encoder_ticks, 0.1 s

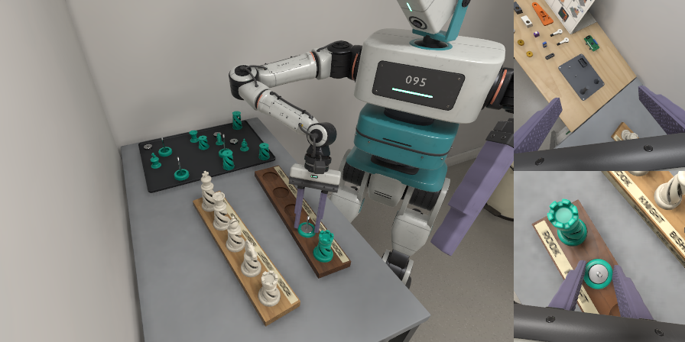R joints 82 45 -100 123 56 -72 70, 443 -131 847, 36 10 -93, 27 -96 0, 45. L joints 115 23 -87 50 92 -81 59, 701 186 1220, 55 -14 -82, 38 -83 40, 128. Torso joints 353. Camera 1008 80 1506, -65 -44 -62, -55 84 -1
2985,2554,911,3451,2686,1231,2843,45,3362,2307,1057,2617,3092,1126,2718,128,353

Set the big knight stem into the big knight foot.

2998,2557,921,3458,2705,1220,2839,45,3362,2308,1057,2618,3092,1127,2718,128,353
